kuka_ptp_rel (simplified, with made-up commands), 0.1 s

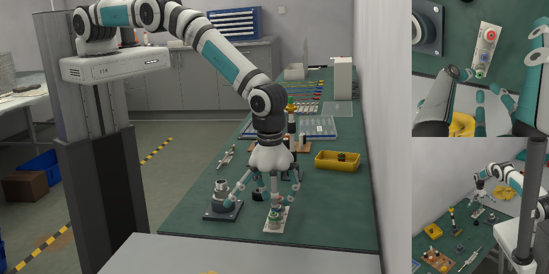R joints -3 81 45 1 53 12, 764 44 81, 0 1 -100, 99 -15 0, 39, tips 0 -27 147, 112 -36 129, 16 22 147, -16 22 146, -112 -36 130. Torso joints 861. Base. Camera 1376 -653 553, -74 60 -31, 66 75 -9

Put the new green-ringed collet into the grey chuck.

PTP_REL {A1 -0.11, A2 0.68, A3 -0.33, A4 -0.55, A5 -0.52, A6 0.41}
GRIP(36.4)
SET_thumb({thumb_x 0.0, thumb_y 1.7, thumb_z -0.3})
SET_middle({middle_x -1.1, middle_y -2.3, middle_z -0.1})
